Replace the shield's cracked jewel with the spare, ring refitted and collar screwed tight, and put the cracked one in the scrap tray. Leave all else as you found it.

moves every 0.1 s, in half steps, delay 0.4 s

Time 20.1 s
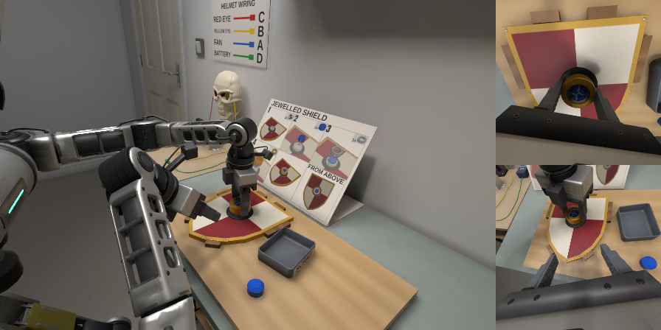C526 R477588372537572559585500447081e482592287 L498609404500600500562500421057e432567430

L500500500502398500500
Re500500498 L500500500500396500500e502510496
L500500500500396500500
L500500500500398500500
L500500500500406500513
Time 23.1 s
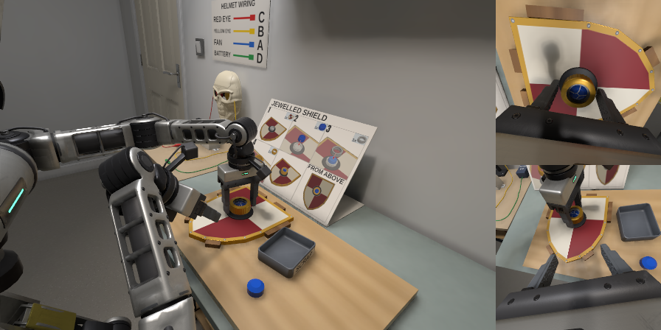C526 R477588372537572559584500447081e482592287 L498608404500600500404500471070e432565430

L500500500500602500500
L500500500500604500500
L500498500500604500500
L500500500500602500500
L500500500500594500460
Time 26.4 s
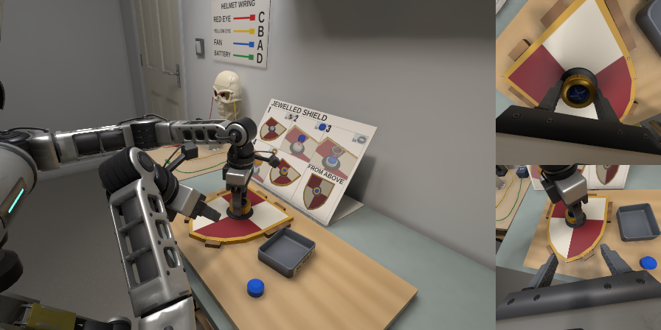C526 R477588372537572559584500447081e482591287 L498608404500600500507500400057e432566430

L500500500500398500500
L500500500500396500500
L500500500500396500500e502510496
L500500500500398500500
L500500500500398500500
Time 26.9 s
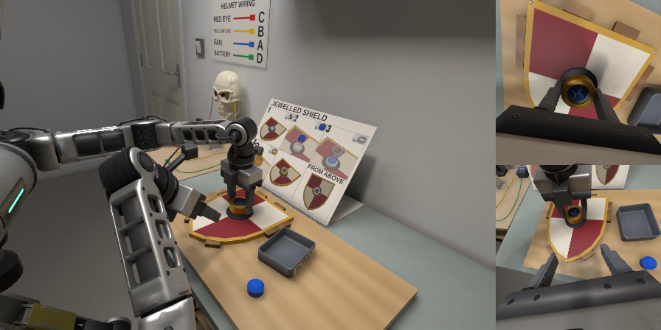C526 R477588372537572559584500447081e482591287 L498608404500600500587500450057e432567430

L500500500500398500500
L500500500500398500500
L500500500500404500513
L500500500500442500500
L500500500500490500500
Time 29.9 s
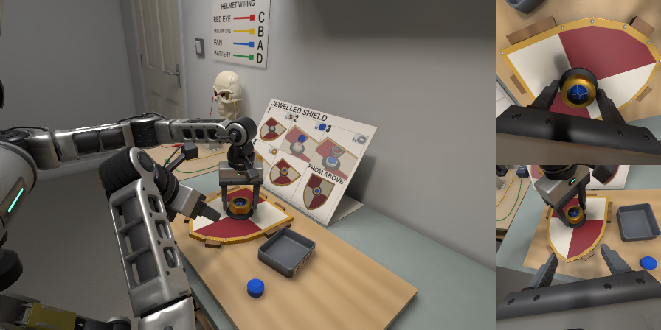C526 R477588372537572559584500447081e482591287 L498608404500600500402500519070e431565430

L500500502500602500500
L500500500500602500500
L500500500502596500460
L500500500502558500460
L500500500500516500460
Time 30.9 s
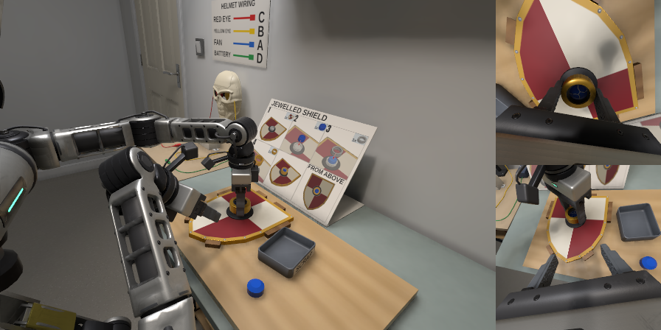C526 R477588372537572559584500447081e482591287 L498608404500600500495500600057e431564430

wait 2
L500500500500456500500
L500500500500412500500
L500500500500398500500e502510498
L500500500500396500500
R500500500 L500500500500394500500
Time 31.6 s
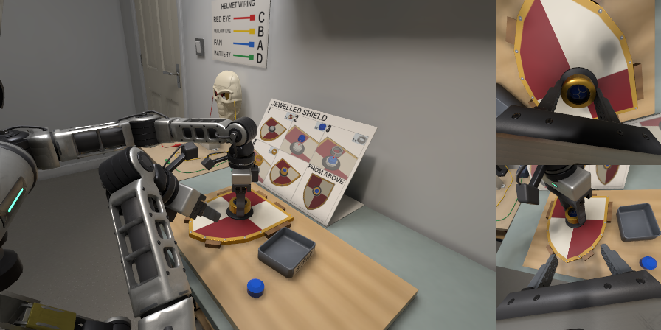C526 R477588372537572559584500447081e482591287 L498608404500600500481500598057e431564430

L500500500500396500500
L500500500500396500500
L500500500500396500500
L500500500500396500500
L500500500500394500500
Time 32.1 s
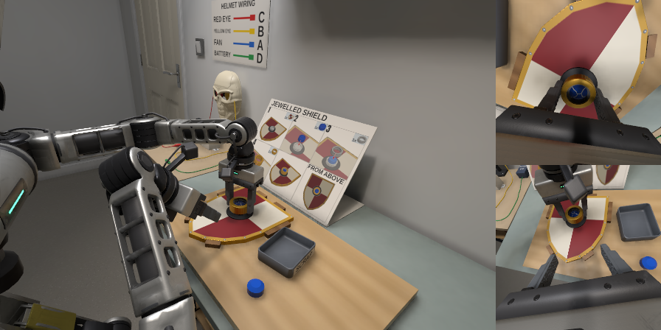C526 R477588372537572559585500447081e483592287 L498608404500600500408500538057e432565430

L500500500500394500500
L500500500500396500500
L500500500500396500500
L500500500500396500500
L500500500500396500500
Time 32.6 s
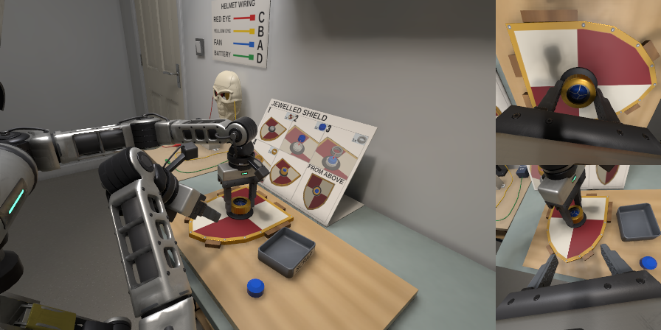C526 R477589372537572559585500447081e483592287 L498608404500600500418500443057e432566430

L500500500500396500500
L500500500500396500500
L500500500500394500500
L500500500500394500500
L500500500500396500500
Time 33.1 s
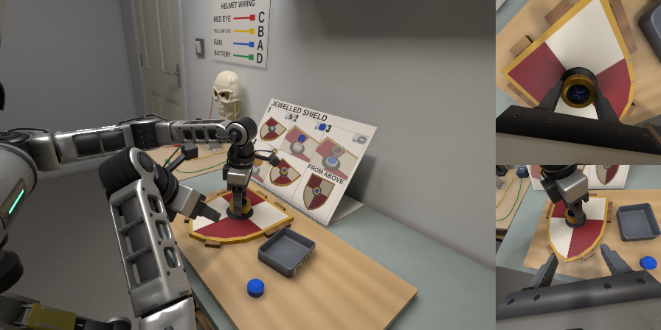C526 R477589372537572559584500447081e483592287 L498608404500600500503500400057e432566430

L500500500500396500500
Re498500500 L500500500500396500500e502510498
L500500500500396500500
L500500500500396500500
L500500500500396500500
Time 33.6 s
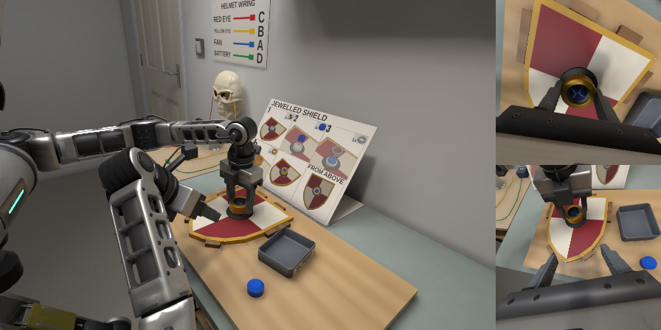C526 R477589372537572559584500447081e483592287 L498608404500600500586500449057e432567430

L500498500500402500500
L500494500500440500500
L500490500500480500500
L500492500
L500496498
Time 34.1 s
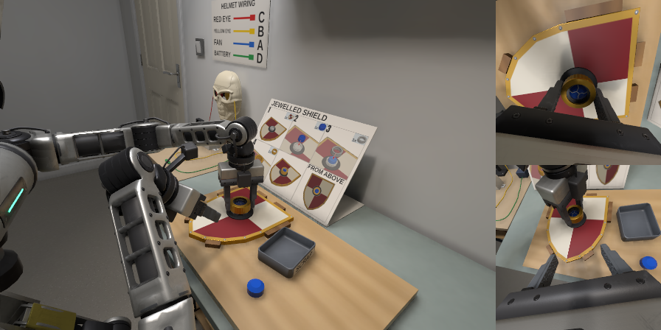C526 R477589372537572559585500447081e482592287 L498608404500600500588500547057e432569429

L500498498500500500500
hold
L500498502
L500484502
L500472500
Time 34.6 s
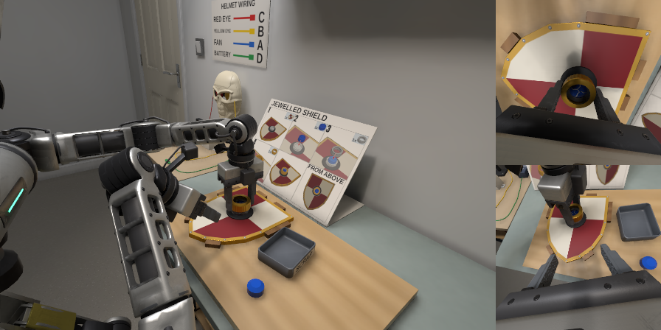C526 R477589372537572559584500447081e482592287 L498607404500600500586500551057e432568429

L500470498
L500476500
hold
L500496500
hold
hold
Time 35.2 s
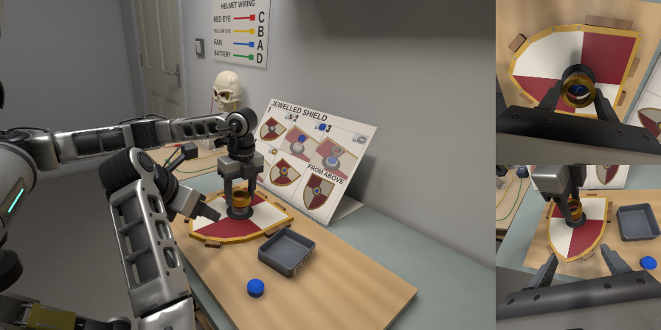C526 R477589372537572559584500447081e482592287 L498601404500600500586500551057e433565428

L494498508498500494500
R502500502 L484498518498500486500
R508502512 L472494530496500476500e447512571
R516506526500500500497 L462490536494500470500
R529510548498500500500 L455490541492500466500
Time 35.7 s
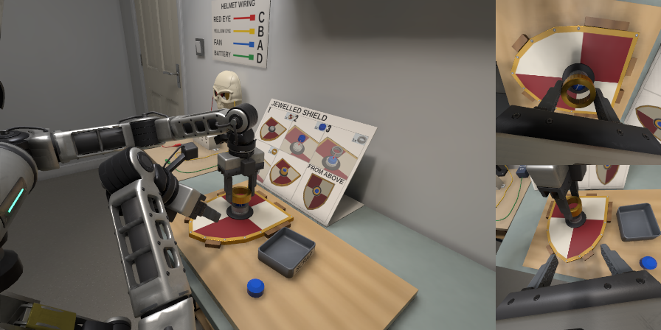C526 R477589372537572559585500447081e482592287 L497600405503600500586497551057e432565430

R543514567498500500497 L455490543492500466500
R547516577498500502500 L455488543494500466500
R549516579498500502497 L455486541494500464500
R549516579 L455486541494500464500
R547518573498500500500 L455488541494500466500
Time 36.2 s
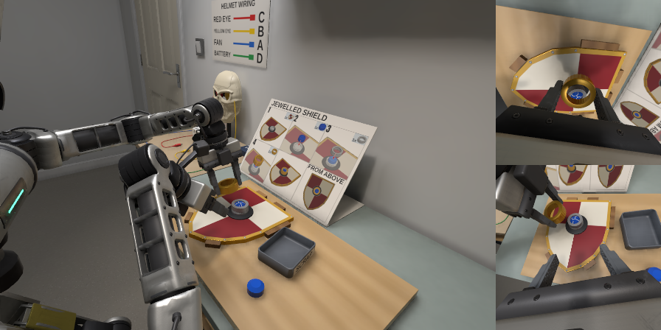C526 R484591382537573558585500447077e482591293 L487598414530595495582476551057e412570451

R537520560 L462488536494502472500
R527522546 L470490530494502476500
R518520526 L480492520496500484500
R508516510 L486496510498500492500
R502510502 L494498504500500496500
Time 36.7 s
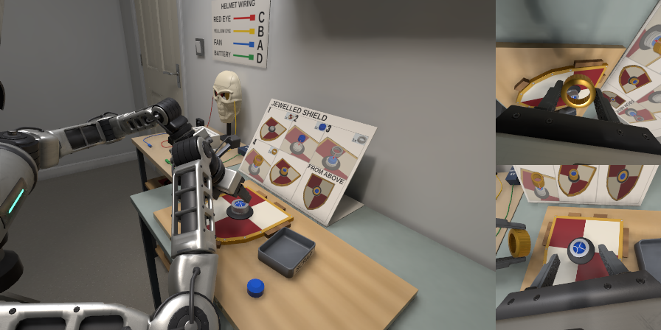C526 R496596402536575556585500447074e481588307 L475594426559580491571454553057e383575463

hold
hold
hold
R500510500500500500497
R500522500500500500495
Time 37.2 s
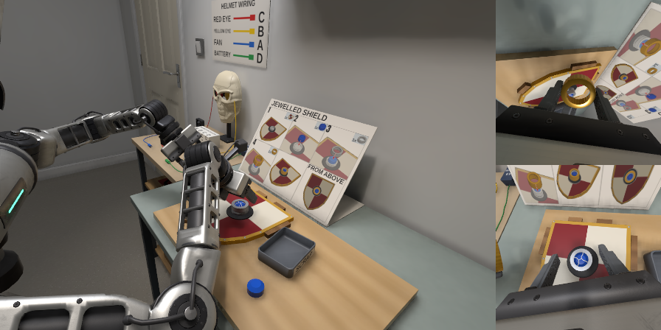C526 R498599405536574556585500447074e480589309 L472593428566574489567448554057e374575464

R500528500
R500526500
R500518500
R500510502
hold
R500502500
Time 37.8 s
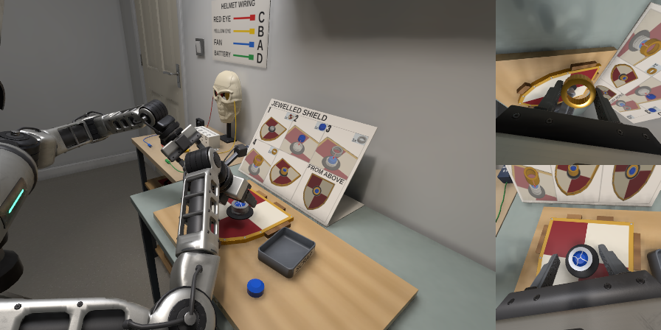C526 R499604405536574556585500447072e479592308 L472593429566574489567449554057e374575464

R500500500500500500460
R500500500500500500460
R500500500500500500460
R500500500500500500490
R500500500500500500490
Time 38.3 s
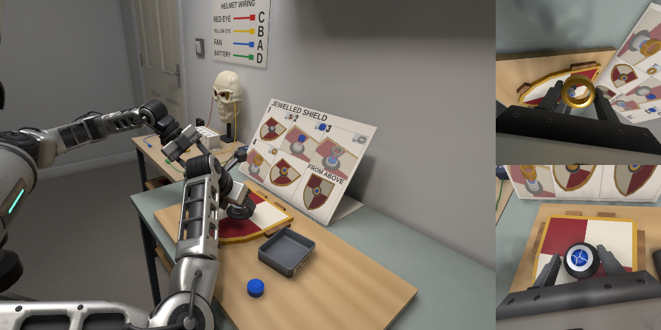C526 R499606406536574556585500447054e479593308 L472593429566574489567449554057e374575464

R500500500500500500490
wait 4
R500484500
R506470498500502500500
R532466486500506500500
R560474473500510500500
R580482463500514500500
R591494461500518500500
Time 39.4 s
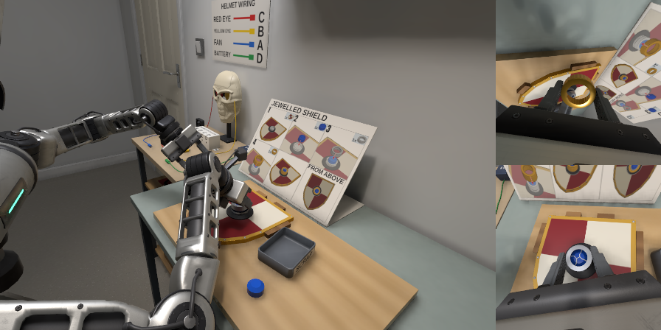C526 R500602405537574556584500446045e479591308 L472593429566574489567449554057e374575464

R593498461500518500500
R593500459500518500500
R591502459500520498500
R591506459500522498500
R582518463500518498500
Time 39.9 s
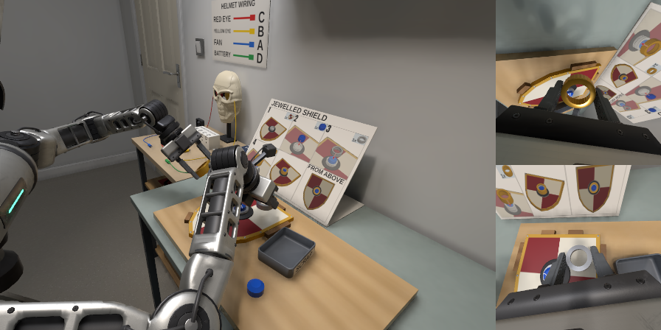C526 R521599396543575551576500435045e482587304 L472593429566574489567449554057e374575464

R568536469500510500500
R542550481500504500500
R520550492
R506538498
R500526500
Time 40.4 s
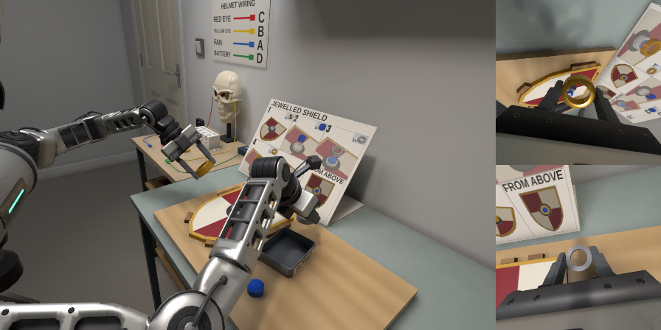C526 R544604386551575543565499424045e483585302 L472593429566574489567449554057e374575464

R500512500
hold
hold
R498500500500500500514
hold
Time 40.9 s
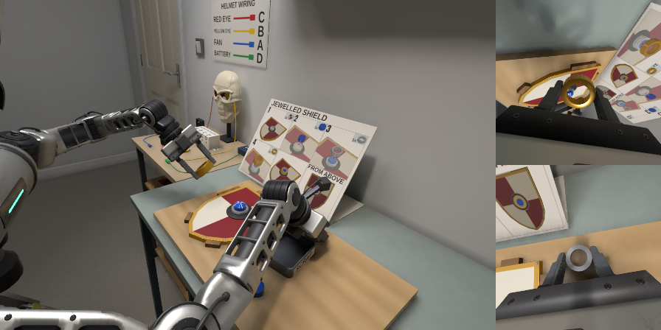C526 R546612385551574543565499424045e482589301 L472593429566574489567449554057e374575464

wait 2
R500498500
R500482500
R498460502
R480436510
R456426519
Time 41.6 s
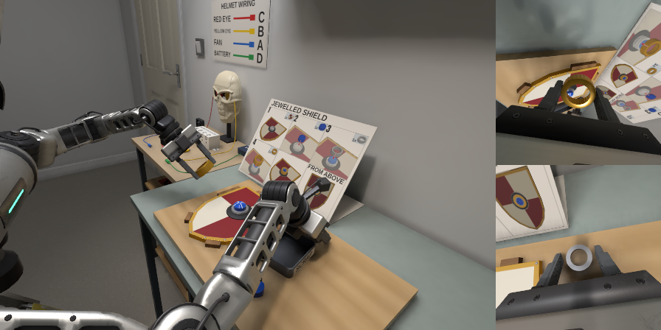C526 R546613384551574543565499424059e482589301 L472593429566574489567449554057e374575464

R430444531500490500500
R409472539502478500500e496512504
R401492543502476498500
R399500545502478498500
R397502545502476500500
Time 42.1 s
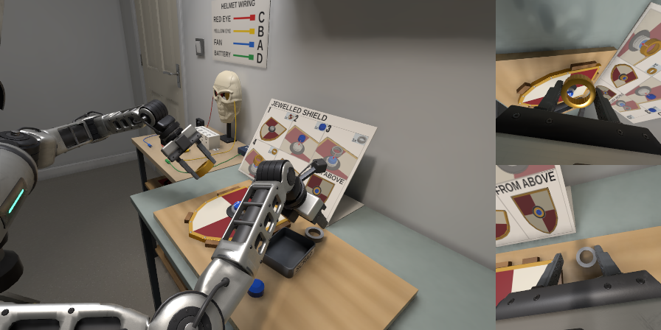C526 R539598388551574544565499424059e483583302 L472593429566574489567449554057e374575464

R401502543502476500500
R416504537502482500500
R432506529500490500500
R456510519
R478512510
